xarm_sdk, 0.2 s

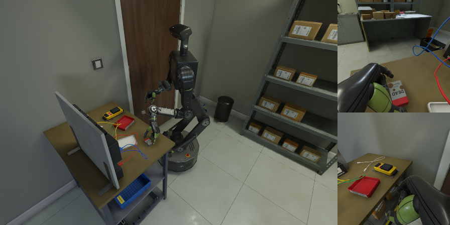R 322 95 121, 38 59 -71, 85 -53 0, 19, tips 15 23 124, 15 71 125, 6 43 74, -10 41 66, -21 39 59. L 336 458 33, 46 36 -81, 61 -79 0, 54, tips 15 0 124, 15 -93 126, 7 -44 74, -10 -40 66, -22 -39 59. Base. Camera 336 1299 909, -13 -79 -60, -99 14 3
right.set_servo_cartesian([322.0, 94.8, 120.9, 179.6, -44.5, 58.1])
right.set_gripper_position(166)
right.move_thumb(14.9, 23.4, 124.0)
right.move_index(15.1, 71.0, 125.3)
right.move_middle(6.0, 43.3, 74.1)
right.move_ring(-9.8, 40.5, 65.7)
right.move_little(-21.3, 38.7, 59.4)
left.set_servo_cartesian([336.2, 457.9, 33.1, -179.8, -35.9, 37.4])
left.set_gripper_position(476)
left.move_thumb(15.4, 0.3, 124.4)
left.move_index(15.1, -93.3, 125.8)
left.move_middle(6.6, -43.6, 74.0)
left.move_ring(-9.8, -40.2, 66.2)
left.move_little(-21.6, -39.2, 59.1)
base.move(0.0, 0.0, 0.0)

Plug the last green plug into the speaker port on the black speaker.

right.set_servo_cartesian([322.2, 95.3, 120.8, 179.6, -44.5, 58.2])
right.set_gripper_position(163)
right.move_thumb(15.0, 23.5, 123.8)
right.move_index(14.7, 70.8, 124.9)
right.move_middle(5.9, 43.5, 74.5)
right.move_ring(-9.9, 40.5, 65.7)
right.move_little(-20.6, 38.9, 58.7)
left.set_servo_cartesian([338.0, 460.2, 18.7, -179.8, -35.9, 37.4])
left.set_gripper_position(474)
left.move_thumb(15.4, 0.2, 124.4)
left.move_index(15.1, -93.5, 125.8)
left.move_middle(6.6, -42.9, 73.4)
left.move_ring(-9.8, -40.2, 65.7)
left.move_little(-21.3, -39.0, 58.6)
base.move(0.1, 0.0, 0.0)
